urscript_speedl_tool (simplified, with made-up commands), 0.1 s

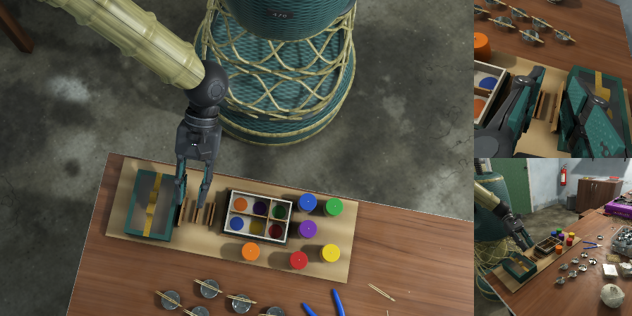R -89 1142 211, -14 61 -78, -98 1 18, 30. Camera 1236, 0 97 24, 100 0 0

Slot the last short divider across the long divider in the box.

speedl(in_tool([-0.010, 0.000, 0.021, 0.00, 0.00, 0.00]), a=5)
rq_move(186)
